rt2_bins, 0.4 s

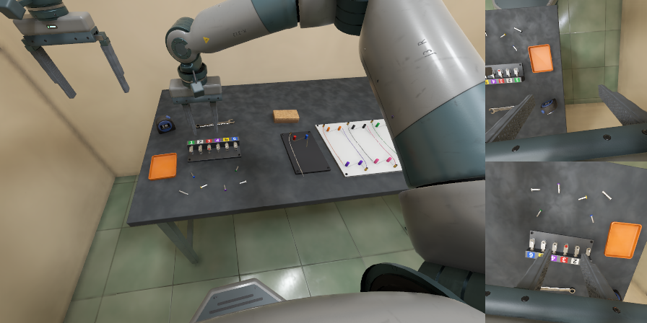R 620 4 142, 6 -1 -100, 7 100 -1, 58. L 688 270 273, 0 0 -100, 0 100 0, 128. Camera 132 -15 546, 63 -14 -77, -21 -98 0

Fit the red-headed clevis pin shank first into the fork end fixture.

0 128 128 128 128 128 128 140 128 128 128 128 128 128 0
